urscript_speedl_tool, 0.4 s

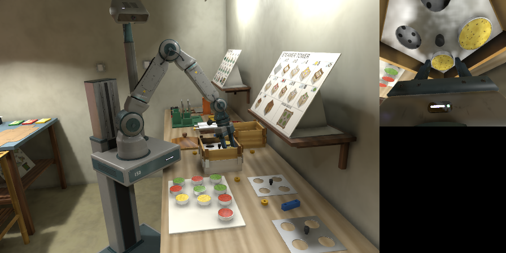R 171 507 1241, 20 97 -16, 63 0 77, 61. Base. Camera 615, -2 29 96, 100 6 0

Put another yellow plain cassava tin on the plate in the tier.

speedl(in_tool([-0.025, -0.004, -0.096, 0.00, 0.00, 0.00]), a=5)
rq_move(114)
set_base([0.000, 0.000, 0.000])
